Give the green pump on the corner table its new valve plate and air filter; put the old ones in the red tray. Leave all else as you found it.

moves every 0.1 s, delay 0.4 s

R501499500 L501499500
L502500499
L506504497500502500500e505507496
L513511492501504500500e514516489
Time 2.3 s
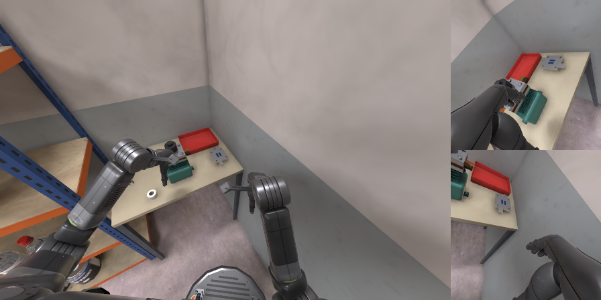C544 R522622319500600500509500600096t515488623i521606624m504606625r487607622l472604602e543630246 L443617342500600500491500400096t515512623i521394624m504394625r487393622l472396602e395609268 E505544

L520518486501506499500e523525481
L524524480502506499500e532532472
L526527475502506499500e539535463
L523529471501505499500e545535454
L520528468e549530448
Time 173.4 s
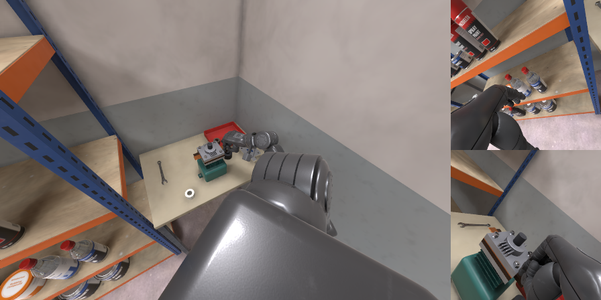C547 R497628371467592521422461549000t521544580i517547624m506544574r490540567l478539560e564620287 L400640231500600500580500441096t515512623i521394624m504394625r487393622l472396602e468630171 E442547

R489500488e494504493
R494501486e498502489
R501502486i500501500e503500487
R507501489e506498487
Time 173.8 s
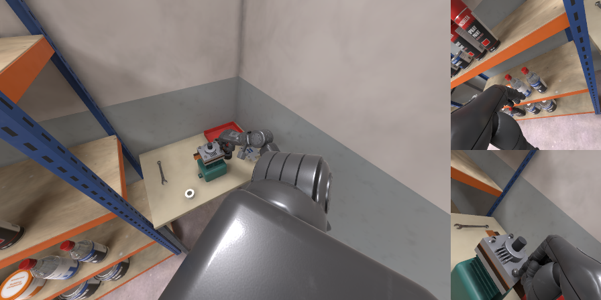C547 R492627371467592522422461549000t521544580i517547624m506544574r490540567l478539560e562621288 L400640230500600500580500441096t515512623i521394624m504394625r487393622l472396602e468630170 E442547

R512500491e508497487
R514500494i499502501e509495489
R513500504i500501500e507495499
R511499515i500502501e505496511
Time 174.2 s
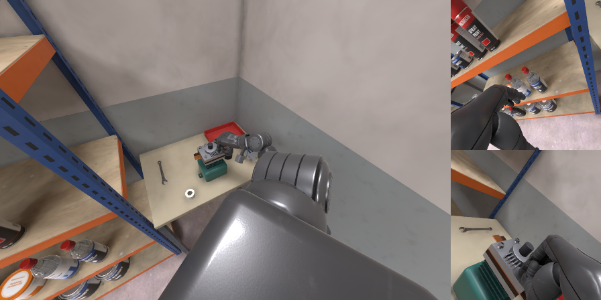C547 R493628366467592521422461549000t521544580i518547624m506544574r490540567l478539560e563621284 L400640231500600500580500441096t515512623i521394624m504394625r487393622l472396602e469630171 E442547

R502499521e500498519
R493499518i499500500e496501519
R486499509i500499500e493502512
R485499501e493503505
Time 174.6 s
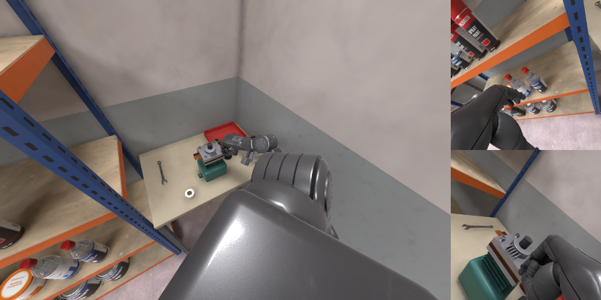C547 R498628368467592521422461549000t521545580i517547624m506544574r490540567l478539560e565620283 L400640231500600500580500441096t515512623i521394624m504394625r487393622l472396602e468630171 E442547

R486499495e494503500
R487499492e495503498
R490500489e497503494
R495500487e499501490
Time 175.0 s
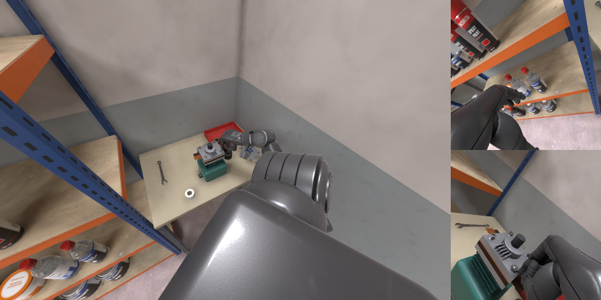C547 R494628372467592521422461549000t521545580i517548624m506544574r490540567l478539560e563620288 L400640230500600500580500441096t515512623i521394624m504394625r487393622l472396602e468630170 E442547

R501500486e503499487
R507500488i500497499e506498487
R512500490e508497487
R514500494e508496489
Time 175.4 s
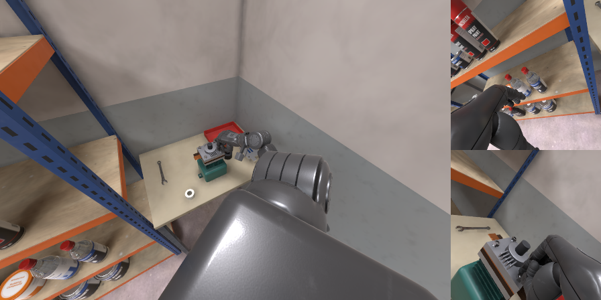C547 R491628369467592521422461549000t521545580i517550625m506544574r490540567l478539560e562621286 L400640230500600500580500441096t515512623i521394624m504394625r487393622l472396602e469630170 E442547

R514499505
R510499516i500501500
R502500520
R493500517
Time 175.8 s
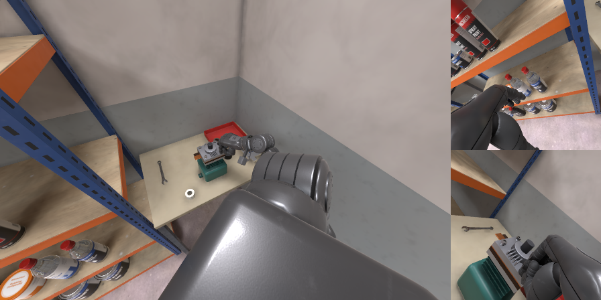C547 R495628365467592521422461549000t521545580i517547624m506544574r490540567l478539560e564620282 L400640231500600500580500441096t515512623i521394624m504394625r487393622l472396602e468630171 E442547

R491499510
hold
hold
hold
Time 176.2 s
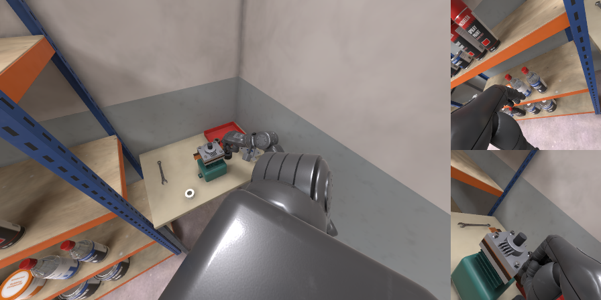C547 R497628371467592521422461549000t521544580i518546624m506544574r490540567l478539560e565619287 L400640231500600500580500441096t515512623i521394624m504394625r487393622l472396602e468630171 E442547

hold
hold
R498500500
R494500499
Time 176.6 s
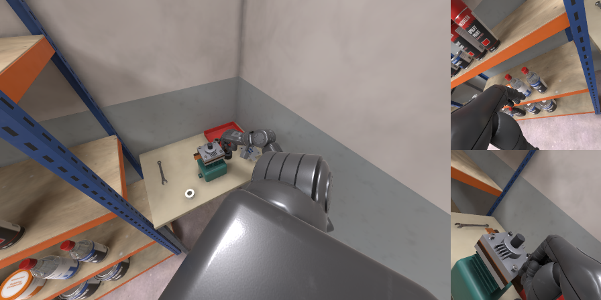C547 R496628372467592521422461549000t521544580i518546624m506544574r490540567l478539560e564620288 L400640231500600500580500441096t515512623i521394624m504394625r487393622l472396602e468630171 E442547

R489499497
R486499495
R486499493
R490500488499499500500i500502501
R494500485i500502501
R501501485
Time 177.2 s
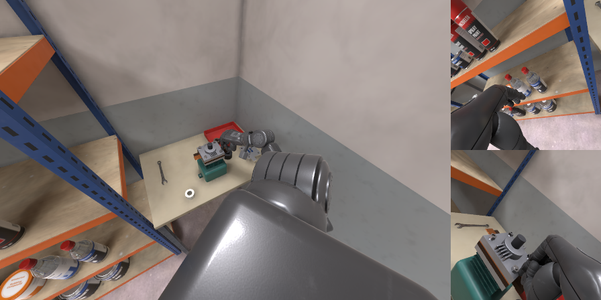C547 R494628372467592522422461549000t521544580i518546624m506544574r490540567l478539560e563620288 L400640231500600500580500441096t515512623i521394624m504394625r487393622l472396602e468630171 E442547

R507501488i500498499
R511500491i500497499
R513499495
R514499505
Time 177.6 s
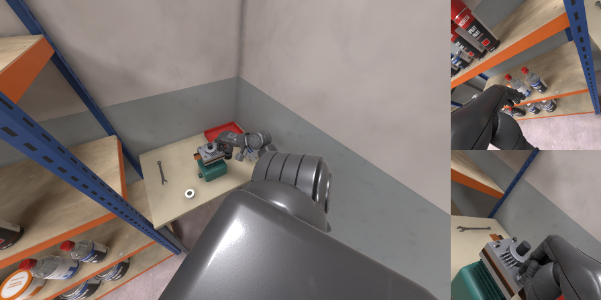C547 R491628368467592521422461549000t521545580i517551625m506544574r490540567l478539560e563621286 L400640230500600500580500441096t515512623i521394624m504394625r487393622l472396602e469630170 E442547

R511499516
R502500520
R492500518e493502518
R486499509e490504511
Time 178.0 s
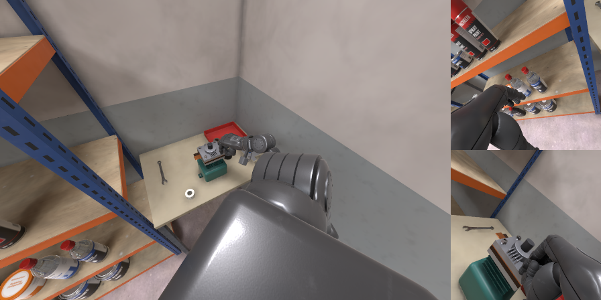C547 R496628365467592521422461549000t521545580i517548625m506544574r490540567l478539560e566619282 L400640231500600500580500441096t515512623i521394624m504394625r487393622l472396602e468630171 E442547

R486499501
R486499495
R487499492
R490499489
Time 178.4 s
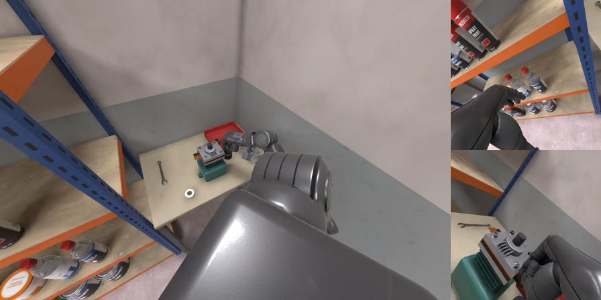C547 R496628372467592520422461549000t521545580i517548624m506544574r490540567l478539560e565619288 L400640231500600500580500441096t515512623i521394624m504394625r487393622l472396602e468630171 E442547

R495499487
R501500487
R507499489i501496499
R512500490
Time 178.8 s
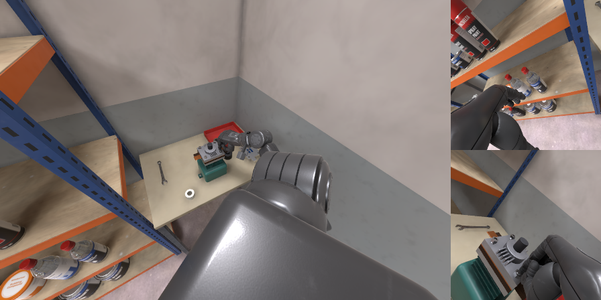C547 R491628370467592521422461549000t521545580i517551625m506544574r490540567l478539560e563621288 L400640230500600500580500441096t515512623i521394624m504394625r487393622l472396602e469630170 E442547

R514500494i501496499
R514500505
R510499516i500501500
R502499521
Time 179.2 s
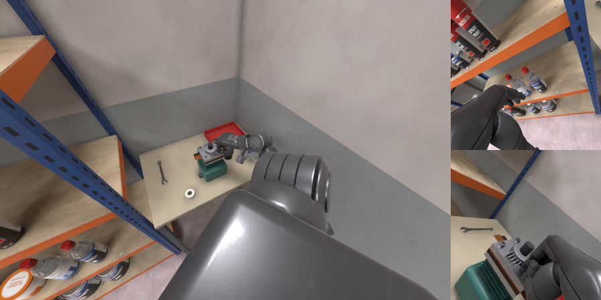C547 R493628366467592521422461549000t521545580i517548625m506544574r490540567l478539560e565620283 L400640231500600500580500441096t515512623i521394624m504394625r487393622l472396602e469630171 E442547

R492499518i499502501
R487499509i499500500
R486499501i500499500
R486499495i500500501
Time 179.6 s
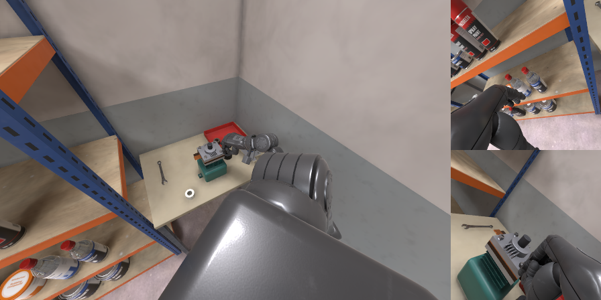C547 R498628369467592521422461549000t521545580i518546624m506544574r490540567l478539560e567618286 L400640231500600500580500441096t515512623i521394624m504394625r487393622l472396602e468630171 E442547

R487499492i500499500
R489499488i500501500
R494500486
R501499486
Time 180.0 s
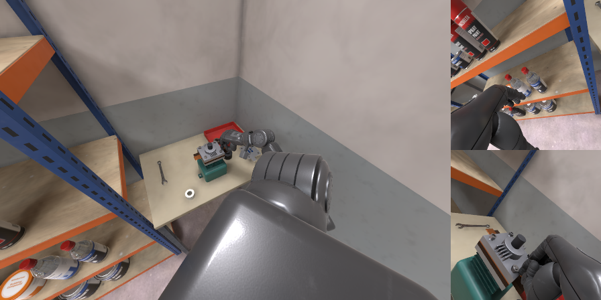C547 R494628372467592521422461549000t521545580i517547624m506544574r490540567l478539560e565619289 L400640230500600500580500441096t515512623i521394624m504394625r487393622l472396602e469630170 E442547

R507500489i501496499e503500487
R511499491
R514500494i500495499
R514499504i500498499
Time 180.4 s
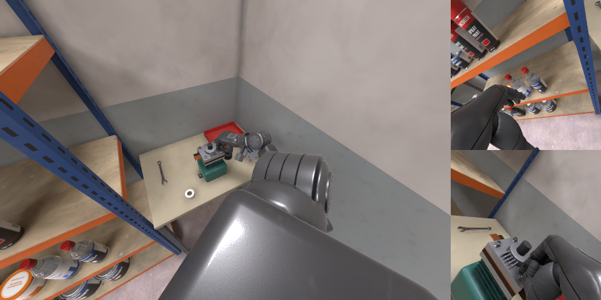C547 R491628368467592521422461549000t521545580i517550625m506544574r490540567l478539560e564620286 L400640230500600500580500441096t515512623i521394624m504394625r487393622l472396602e469630170 E442547

R511499516i500501500
R502500521
R492500518i500500501
R486500509i500498500
